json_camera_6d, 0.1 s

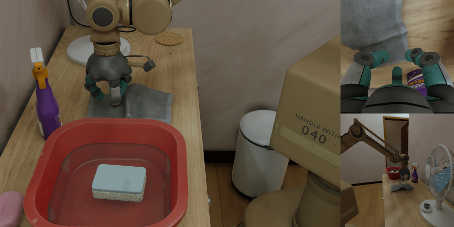R -146 -48 959, -2 80 61, -64 46 -62, 36, tips 0 -28 120, 24 14 119, -26 15 119. Camera 624, 3 -80 -60
{"arm": {"position": [-0.146, -0.048, 0.959], "rotation": [0.768, 0.397, -0.502, -0.640, 0.458, -0.617], "gripper": 0.036, "thumb": [0.000, -0.028, 0.120], "index": [0.024, 0.014, 0.119], "middle": [-0.026, 0.015, 0.119]}}

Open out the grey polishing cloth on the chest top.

{"arm": {"position": [-0.174, -0.042, 0.951], "rotation": [0.746, 0.413, -0.522, -0.665, 0.434, -0.607], "gripper": 0.028, "thumb": [0.000, -0.025, 0.118], "index": [0.020, 0.012, 0.117], "middle": [-0.023, 0.013, 0.117]}}
